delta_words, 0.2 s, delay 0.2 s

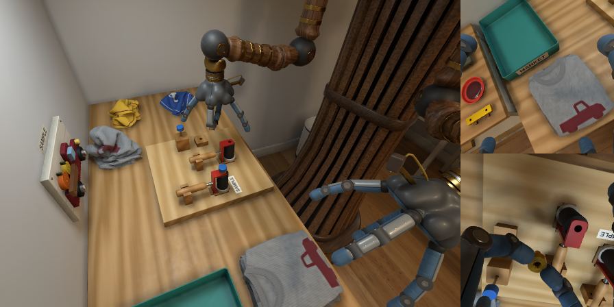R -38 531 713, -1 100 0, -20 0 -98, 18, tips 0 -19 161, 121 0 175, 0 19 161, -122 0 175. L 247 424 203, -67 73 -15, -45 -24 86, 195, tips 0 110 179, 110 0 179, 0 -110 179, -110 0 179. Base. Camera 699, 2 69 72, 100 -3 0

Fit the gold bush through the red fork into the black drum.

R right 52 down 15 near 40 cw 1 close 14t500506496i500500500m499491493r500500500 L right 0 B500500500
